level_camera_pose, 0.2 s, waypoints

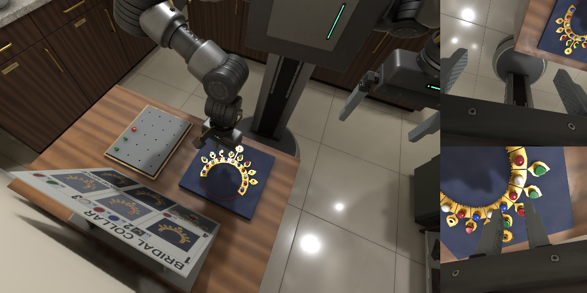R 19 597 348, 0 100 0, -84 0 55, 26. L 294 297 233, 0 100 0, -93 0 37, 110. Base. Camera 679, 2 85 52, 100 -3 0
R505649337500600500416500555026 L573574308500600500407500537110 B500500500

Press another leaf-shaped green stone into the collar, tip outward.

R490649340499600500404499529026
